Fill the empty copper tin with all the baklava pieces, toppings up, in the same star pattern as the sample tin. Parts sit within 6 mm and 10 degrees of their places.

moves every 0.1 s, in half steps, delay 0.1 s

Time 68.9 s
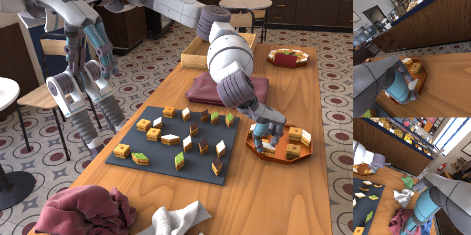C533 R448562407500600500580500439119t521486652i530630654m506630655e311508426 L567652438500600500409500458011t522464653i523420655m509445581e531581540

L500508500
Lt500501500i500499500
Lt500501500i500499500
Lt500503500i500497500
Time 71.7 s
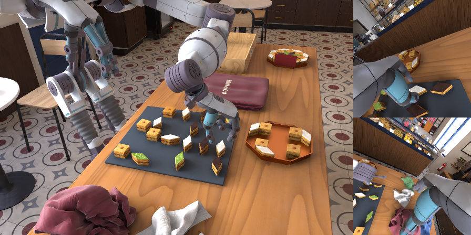C533 R448562407500600500580500439119t521486652i530630654m506630655e311508426 L531647444499600500401499486021t521471653i523413655m508446593e537581549

hold
L498516499500504500500
L498530496498506499500
L497538498
L498532499500502500500t500497500i500504500
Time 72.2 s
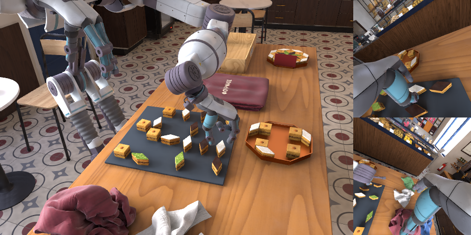C533 R448562407500600500580500439119t521486652i530630654m506630655e311508426 L531650444500600500401500489021t521471653i523413655m508446593e537583549

L500524500t500494500i500507500
L500516500i501507500
Lt500495500i501508500
Lt500496500i501507500
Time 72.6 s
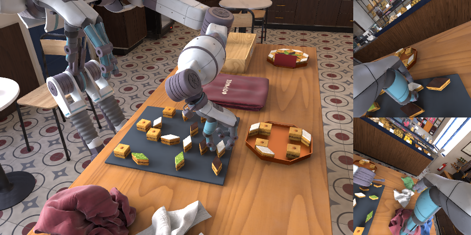C533 R448562407500600500580500439119t521486652i530630654m506630655e311508426 L531655444500600500401500489014t521466653i523418655m508446593e536586550

Lt500498499i500504499m500500499
L500498500t501494498i501506497m500500496e501492498
L502486501e504486498
L503470500t501491498i501508498m500500496e506480499
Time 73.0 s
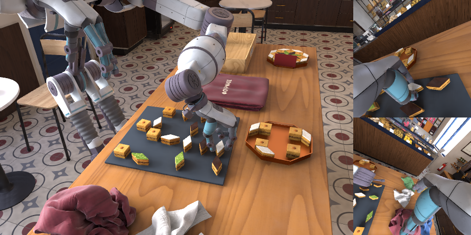C533 R448562407500600500580500439119t521486652i530630654m506630655e311508426 L531655444500600500401500489012t521466653i523421655m508446592e536585549

L502454501m500500496e508478499
L504444501e510474500
L519452508500494500500t501493499m500500496e511478506
L543468517500486500500e511484512
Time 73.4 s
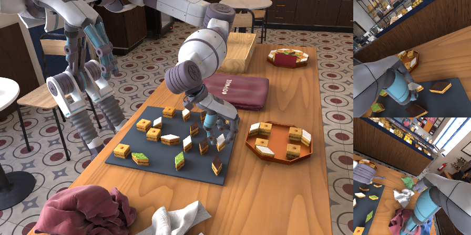C533 R448563407500600500580500439119t521486652i530630654m506630655e311508426 L531647444500600500401500489012t521465653i523421655m509445587e538581550

L568488527500478500500m500500496e514492521
L586496533500474500500e514496527
L594504537500472500500m500499497e513498526
L588508534501474498500
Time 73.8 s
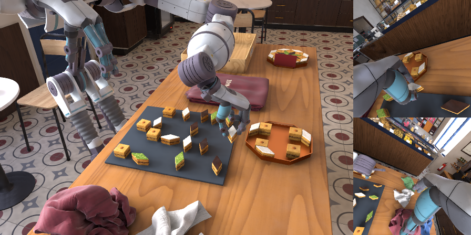C533 R448562407500600500580500439119t521486652i530630654m506630655e311508426 L541642448500600500402500479012t521466653i523422655m509445583e540579554

L567516528501478498500
L545516518501482498500
L524514509500490500500
L510508503500496500500
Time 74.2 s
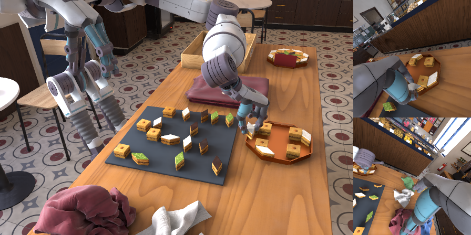C533 R448562407500600500580500439119t521486652i530630654m506630655e311508426 L558645455500600500408500461012t521466653i523422655m509444581e541580557

L504502501
hold
hold
hold
L500500500
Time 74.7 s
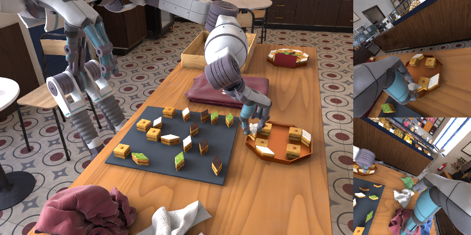C533 R448562407500600500580500439119t521486652i530630654m506630655e311508426 L560646455500600500409500459012t521466653i523422655m509444581e541580557

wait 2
L499504502500498500500
L500510503
L499518502500498500500
L500522500
L498526499
